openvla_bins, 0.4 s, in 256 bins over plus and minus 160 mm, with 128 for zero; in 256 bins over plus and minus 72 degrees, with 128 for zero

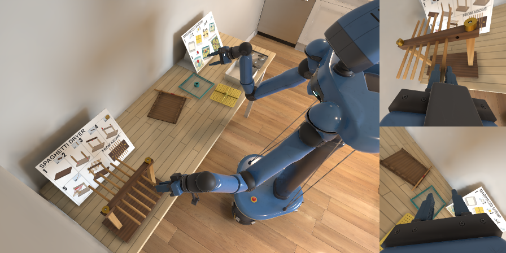R 127 -401 1434, -79 9 61, -20 -97 -12, 44. L -123 256 1007, -82 22 52, 46 -28 84, 17. Base. Camera 1234, 4 -59 -81

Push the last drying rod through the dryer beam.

128 128 128 128 128 128 119 138 119 120 128 128 128 64 128 128 128
